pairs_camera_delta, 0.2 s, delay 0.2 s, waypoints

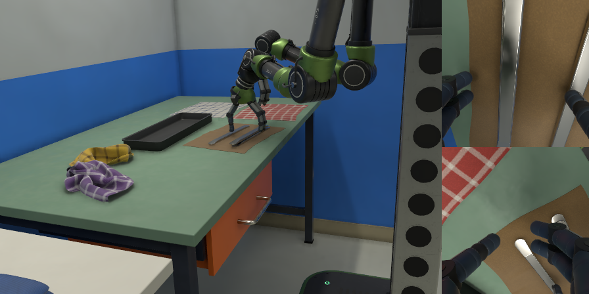R 146 -181 1676, 5 96 28, 51 22 -83, 33, tips 0 -26 146, 12 25 147, -12 24 146. L 94 -70 1516, 16 96 22, -85 2 53, 103, tips 0 65 144, 12 -56 147, -12 -55 147. Base. Camera 1204, -5 -96 -28

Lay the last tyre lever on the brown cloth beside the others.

R: position x=+0 y=+0 z=-1 rotation rx=+0.1 ry=-0.5 rz=-0.1 thumb thumb_x=+0 thumb_y=+0 thumb_z=+0 index index_x=+0 index_y=+0 index_z=+0 middle middle_x=+0 middle_y=+0 middle_z=+0 | L: position x=-8 y=-3 z=+5 rotation rx=+2.0 ry=-1.7 rz=+3.7 grip=-6 thumb thumb_x=+0 thumb_y=-6 thumb_z=+1 index index_x=+0 index_y=+0 index_z=+0 middle middle_x=+0 middle_y=+0 middle_z=+0 | base forward=+0 left=+0 turn_left=+0.0
